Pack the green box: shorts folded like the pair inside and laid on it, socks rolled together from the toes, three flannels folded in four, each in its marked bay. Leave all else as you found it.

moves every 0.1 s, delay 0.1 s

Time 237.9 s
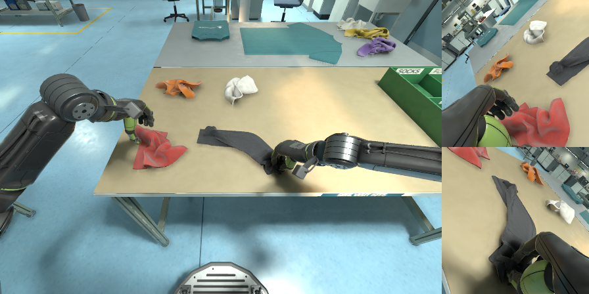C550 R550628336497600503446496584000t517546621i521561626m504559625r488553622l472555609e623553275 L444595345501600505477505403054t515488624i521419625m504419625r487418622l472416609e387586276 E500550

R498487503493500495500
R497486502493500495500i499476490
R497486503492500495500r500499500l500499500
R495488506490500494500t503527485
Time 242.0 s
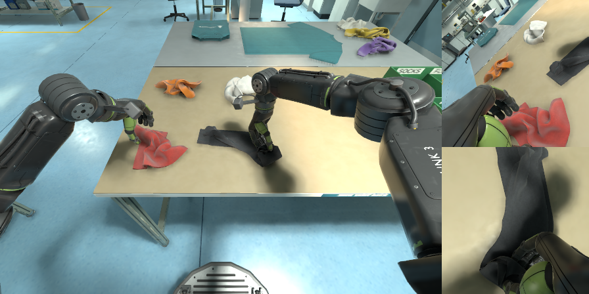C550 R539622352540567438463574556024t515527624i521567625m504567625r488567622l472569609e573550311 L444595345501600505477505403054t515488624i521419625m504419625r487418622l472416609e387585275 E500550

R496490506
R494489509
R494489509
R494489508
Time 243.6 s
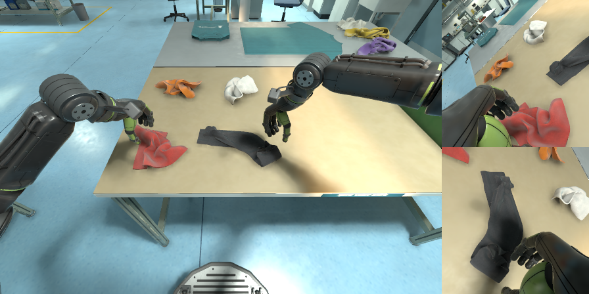C550 R546607352521593469450538578043t515518624i521576625m504577625r487577622l472579610e604537295 L444595345501600505477505403054t515488624i521419625m504419625r487418622l472416609e387585275 E500550

R513489491511500508500
R508493493507500505500
hold
hold
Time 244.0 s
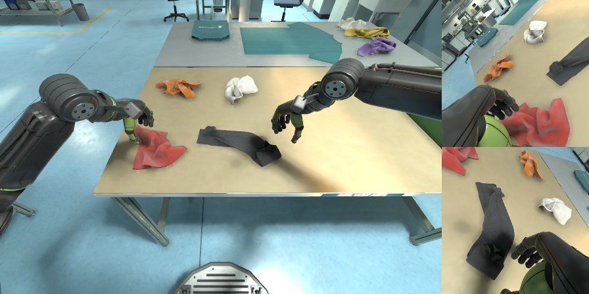C550 R551602349509599486447517583049t514515624i521579625m504580625r487579622l472581610e615538285 L444595345501600505477505403054t515488624i521419625m504419625r487418622l472416609e387585276 E500550

hold
hold
hold
hold
hold
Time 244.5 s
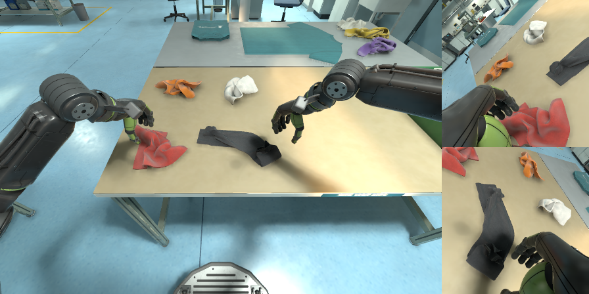C550 R551602349509599486447517583049t514515624i521579625m504580625r487579622l472581610e615539285 L444595345501600505477505403054t515488624i521419625m504419625r487418622l472416609e387585276 E500550

hold
R495509496506501503500t501504500i500499500r500498500l500498500
R491520493512502507500t501511499i499495500m500498500r500496500l500496500
R489525490515502509500t500504500m500496500
R489525491515502509500t500502500i500496500m500496500r500495500l500496500
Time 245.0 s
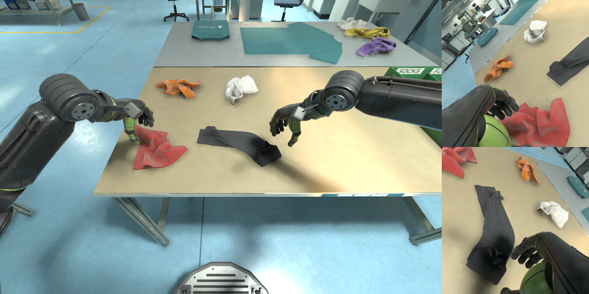C550 R549607348505600494447508585044t515519624i521578625m504579625r487578622l472579610e617541283 L444595345501600505477505403054t515488624i521419625m504419625r487418622l472416609e387585275 E500550

R488525491515501509500i500497500m500496500
R488524492514501509500t500501500i500499500m500500501
R492520495509501506500t501511498i500495499m500498499
R496516499t500500501i500499500m500497500
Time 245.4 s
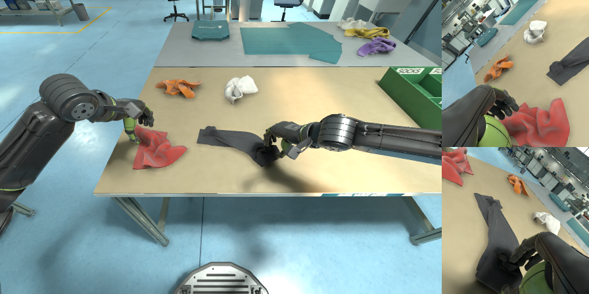C550 R543617346491598515450483585038t515521624i521573625m504575625r487573622l472575610e621552278 L444595345501600505477505403054t515488624i521419625m504419625r487418622l472416609e387585276 E500550

R499514502t500506499i500496500r500496500l500495500
R499514502t499495501i500502501r500500499l500499500e496506505
R499514501r500501500e496505505
R500513500
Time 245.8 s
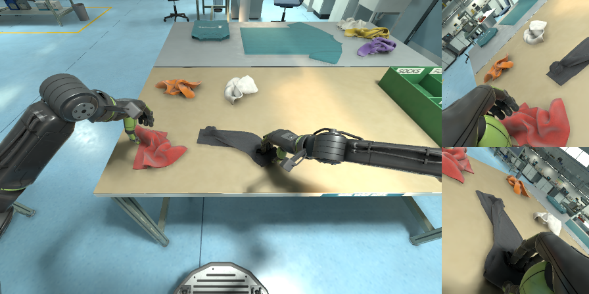C550 R542624346489598518450479584030t515526624i521570625m504572625r487570622l472573610e621557279 L444595345501600505477505403054t515488624i521419625m504419625r487418622l472416609e387585276 E500550

R500508499
R500504499
Rt501498500
Rt501497500
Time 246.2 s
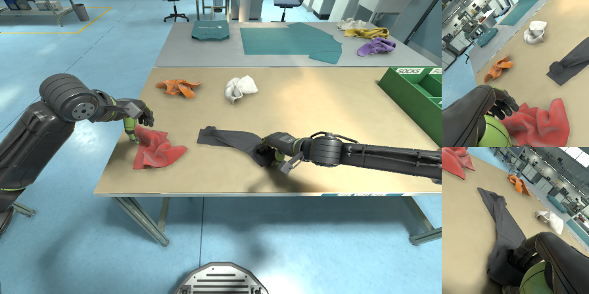C550 R542627347489598518450479584034t514523624i521572626m504572625r487573622l472574610e620559280 L444595345501600505477505403054t515488624i521419625m504419625r487418622l472416609e387585276 E500550

Rt501499500i500499500r500497500l500497500
Rt501509499i500494499m500498500r500494500l500495500
R500504500t502521495i500488497m500495498
R499503501t504533489i500483495m500491497
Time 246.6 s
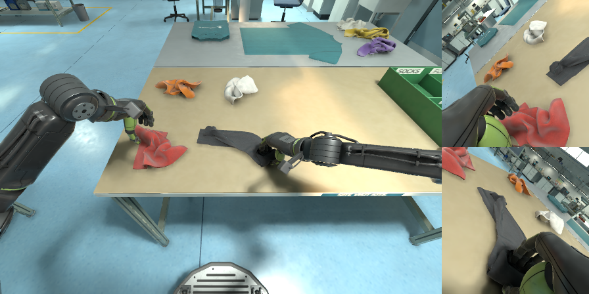C550 R542627347490598518450479584028t515526623i521569625m504571625r487569622l472571610e620558280 L444595345501600505477505403054t515488624i521419625m504419625r487418622l472416609e387585276 E500550

R499501501t504530488i500483495m500490498r500497500l501497500
R499501500i499485495m500491498r500497500l501496500
R500501500i499484495m500491498r500496500l500496500
R500501500t503520490i499483495m501491498r500496500l500496500
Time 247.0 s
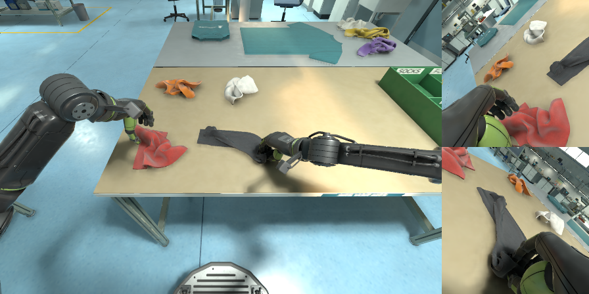C550 R541628348489598518450479584007t516542620i521563624m504566624r487565622l473566610e619559280 L444595345501600505477505403054t515488624i521419625m504419625r487418622l472416609e387585276 E500550

R500501501t503521490m501491498r500496500l500497500
R499501501t503522489i499482494m500490497r500496500l500497500
R499501501t503523488i499481493m500490497l500497500
Rr500497499
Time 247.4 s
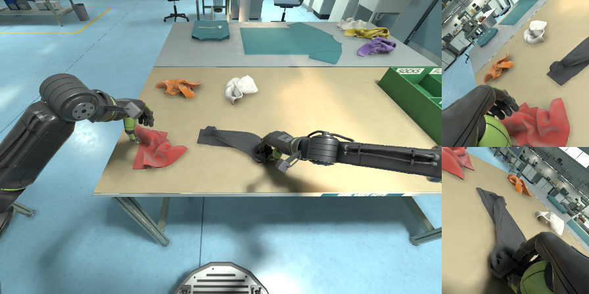C550 R540628348489598518450479584006t516542620i521563625m504563624r487561622l472562610e619559281 L444595345501600505477505403054t515488624i521419625m504419625r487418622l472416609e387585276 E500550

R500501501t503524488
R499501501i499481493m501491497l500499500
R499501501i499480493m501490497r500498500
Rt503525488l500499500
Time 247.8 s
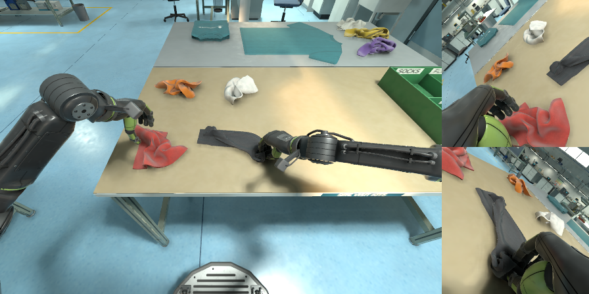C550 R540627349489598518450479584006t516542621i520563625m504563624r487559622l472560610e618559282 L444595345501600505477505403054t515488624i521419625m504419625r487418622l472416609e387585276 E500550

Rt503525487r501498500l500499500
Ri500479492m500490496r501498500l500498500
Rt503526486r500497500
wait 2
Rt503527486
R500500500497499499500m501490496
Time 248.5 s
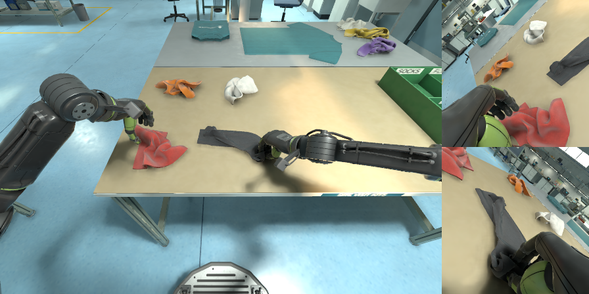C550 R540627349489598518450479584005t516542621i520562625m504562625r487557623l472558610e618559282 L444595345501600505477505403054t515488624i521419625m504419625r487418622l472416609e387585276 E500550

R499495502493499496500
R498492504491499494500i500478492m500489496l500499500
R498489504490498493500m500489496
R498488503490498494500r501498499
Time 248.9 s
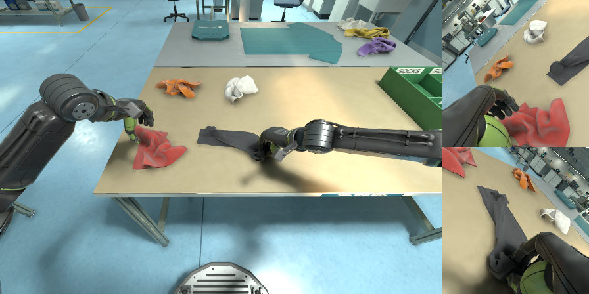C550 R540626350495600508448490585005t517541622i523562626m504561625r487557622l472558610e615554286 L444595345501600505477505403054t515488624i521419625m504419625r487418622l472416609e387585276 E500550

R497487503490499494500t503529485i496478491m501489496r501497499l500499500
R497489504490499493500
R496491506489498492500e478482518
R495492508489497492500t504530484l500499500e475484519
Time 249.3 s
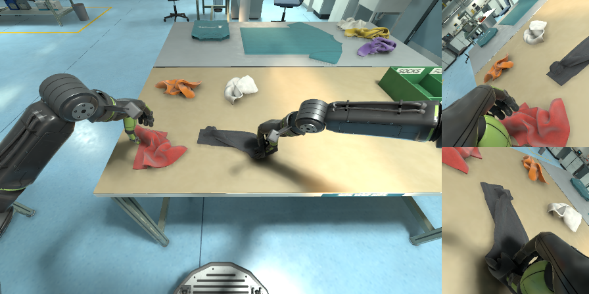C550 R539622351503600495446506584005t516541622i518561626m504560625r488556622l472557610e609545292 L444595345501600505477505403054t515488624i521419625m504419625r487418622l472416609e387585276 E500550

R494492509489497492500m501490496r500498500
R494493508489498492500i502477491
R494494507488498492500
R495494507488498492500m501490496
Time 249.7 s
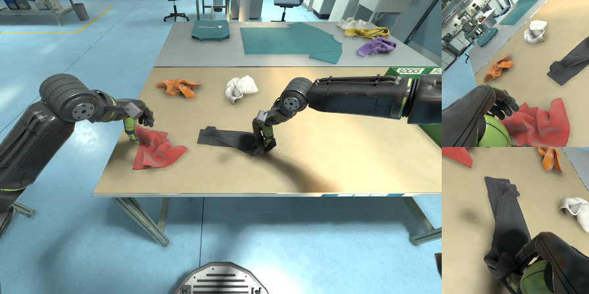C550 R537619355517596477445529579004t516540622i517561625m504559625r488554622l472556610e599540299 L444595345501600505477505403054t515488624i521419625m504419625r487418622l472416609e387585275 E500550

R495493508489498492500t504531483l500499500
R494496509489497492500t504532483
R492501509488497491500
R491505510488496489500m501490496r500499500
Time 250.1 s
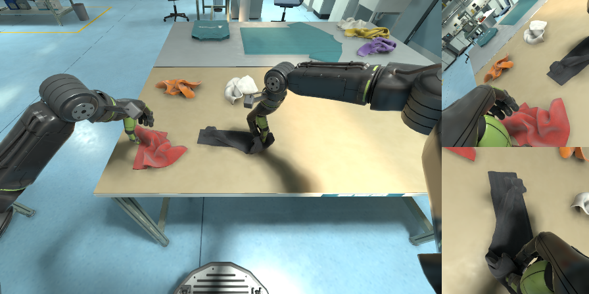C550 R535617357528589463447546571004t516540623i517560625m504558624r488554622l472555610e586541306 L444595345501600505477505403054t515488624i521419625m504419625r487418622l472416609e387585275 E500550

R490505510488496489500
R491505509489496490500i503478491
R492504509490497491500
R493503507491497492500
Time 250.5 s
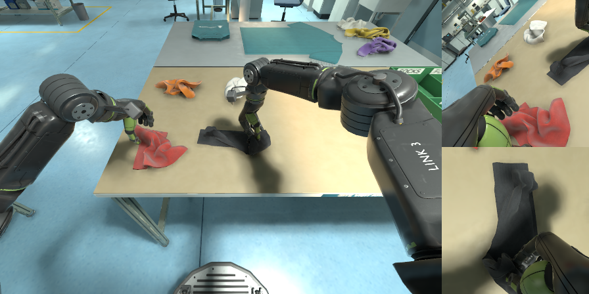C550 R531619362544574449452568556004t517539623i518560625m504557625r487553622l472555610e566547312 L445595345501600505477505403054t515488624i521419625m504419625r487418622l472416609e388585275 E500550

R496502503495498495500
R500500500i501478491
hold
R502498499500500500500
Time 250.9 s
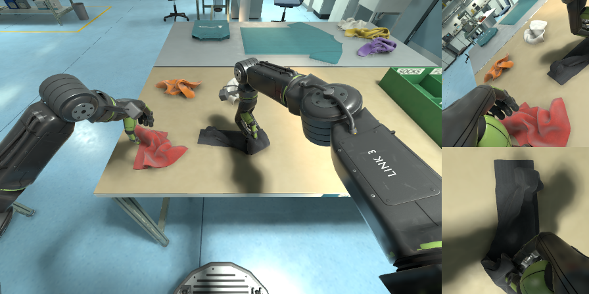C550 R530620363550567445455574550004t517539623i518559625m504557625r487553622l472555610e550554313 L445595345501600505477505403054t515488624i521419625m504419625r487418622l472416609e388585275 E500550

Rt503533482
R500499498
hold
hold
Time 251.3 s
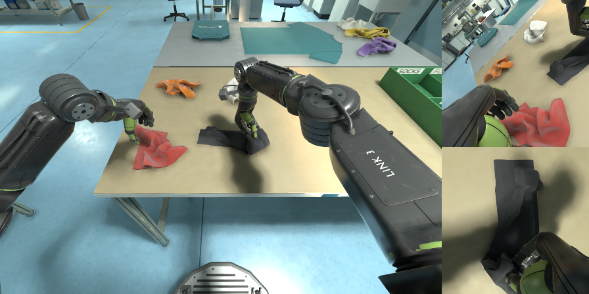C550 R530620363550567445455574550004t517539623i518559625m504557625r487553622l472555610e549554313 L445595345501600505477505403054t515488624i521419625m504419625r487418622l472416609e388585275 E500550

hold
hold
R502499499
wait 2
R498502499501495501500
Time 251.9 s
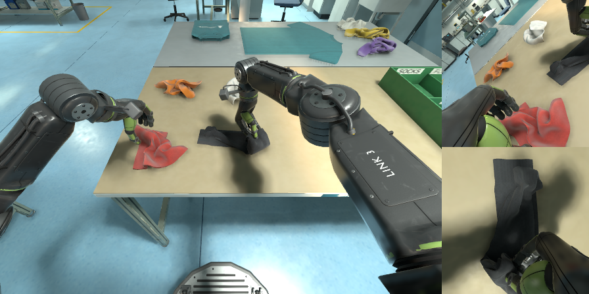C550 R530620363550567445455574550004t517539623i518559625m504557625r487553622l472555610e549554313 L445595345501600505477505403054t515488624i521419625m504419625r487418622l472416609e388585275 E500550

R495505501501491501500
R494507502501489502500e490512497
R494506502501489502500t502531485i502480492e492511497
R499502500501493501500t501523490i502484494m500494498e499506499
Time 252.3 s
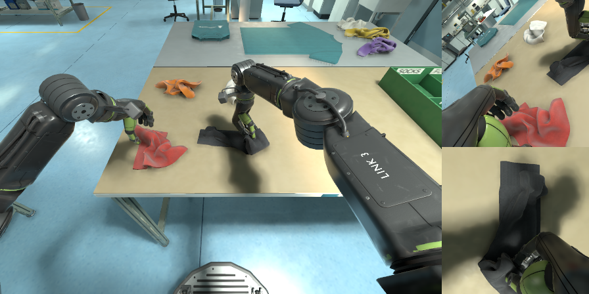C550 R528622365554568451449573546004t517539623i518559625m504557625r487553622l472555610e547557312 L445595345501600505477505403054t515488624i521419625m504419625r487418622l472416609e388585275 E500550

Rt500521492i502485495
Rt499515494i502488496m500496498r500501500l500501500
R502498497t498503498i501496498m500501499r500506500l500506500
R502497497t497495500i501501499m500504500r500508499l500507500
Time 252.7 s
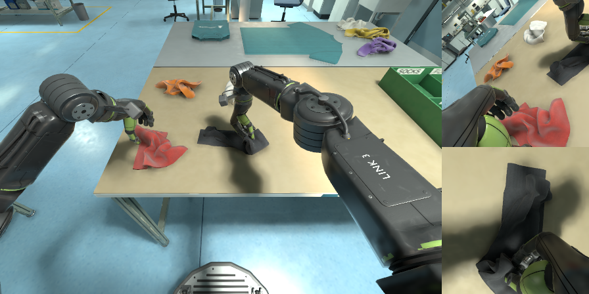C550 R528623365556569455446572543005t518538624i520560626m504557625r487553622l472555610e547558312 L445595345501600505477505403054t515488624i521419625m504419625r487418622l472416609e388585275 E500550

R503496498t497493501i500504500m500505501r500508499l501507500
R502497497t497493500i500505500m501505500r500506500l501507500
R502497497t498492500i500506500m501506500r500506500l500507500
Rt499495500i500503500m500503500
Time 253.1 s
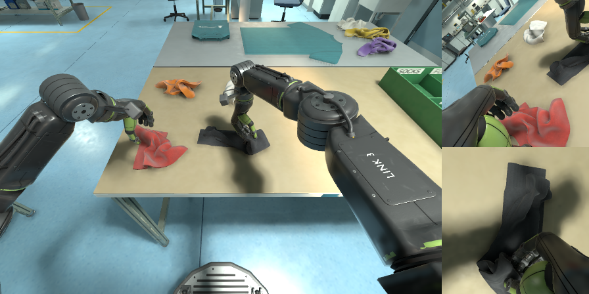C550 R528622365556569455446572543017t515531625i521563625m504563625r487562621l473564610e549557313 L445595345501600505477505403054t515488624i521419625m504419625r487418622l472416609e388585275 E500550

R503497498t500496500i500503500m500504500r500505500l500505500
R503497497i500502500
R502497498t501499500m500502500
R497493501502500502500
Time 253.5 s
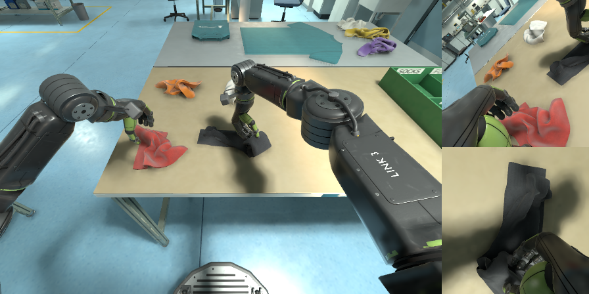C550 R529621365556569455446572543026t514526624i521567625m504567625r487568621l472570610e551556313 L445595345501600505477505403054t515488624i521419625m504419625r487418622l472416609e388585275 E500550

R493488504504500505500
R492486505505500506500
R494486505505500506500t500499500i500502500m500502500r500502500l500502500
R500487501506498509500
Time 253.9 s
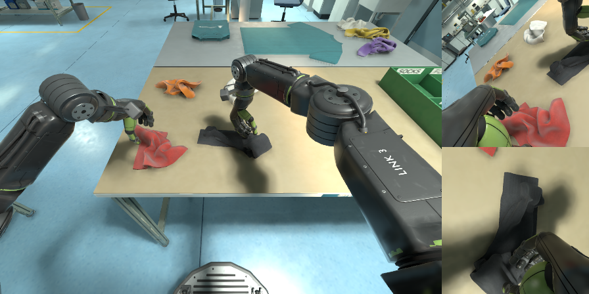C550 R526618366553574458442567546028t515525624i521568625m504568625r487569621l473571610e553554313 L445595345501600505477505403054t515488624i521419625m504419625r487418622l472416609e388585275 E500550

R508487495507497512500t500497500i500503500m500503500r500503500l500503500
R513487492508497513500
R512488492508497513500t500496500i500503500m500503500r500503500l500503500
R511488492508496513500
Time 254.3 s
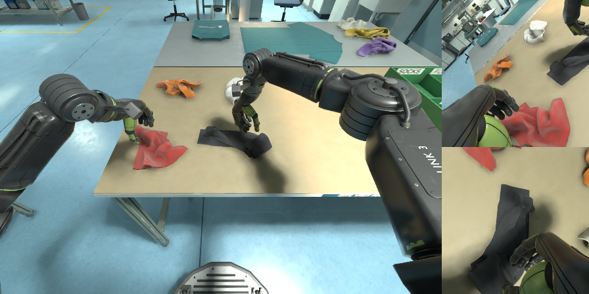C550 R527613366542585469431552550033t515523624i521571625m504571625r487572621l473574610e571550312 L445595345501600505477505403054t515488624i521419625m504419625r487418622l472416609e388585275 E500550

R510488492508496514500t500496500i500504500m500504500r500504500l500504500
R511488493508497514500
R512488493508497513500t500496500i500504500m500504500r500504500l500504500
R512488493509496513500i500502500r500502500
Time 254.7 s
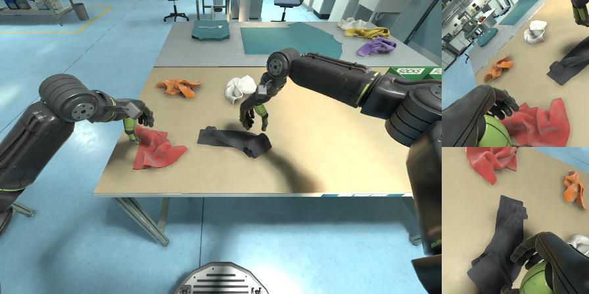C550 R531608364525595482420531551041t515519624i521575625m504575625r487576621l473578610e589550306 L444595345501600505477505403054t515488624i521419625m504419625r487418622l472416609e387585275 E500550

R511489492508496513500t500496500i500503500m500503500r500503500l500503500
R511489492508497513500
R510489494508497513500
R507493496505498508500
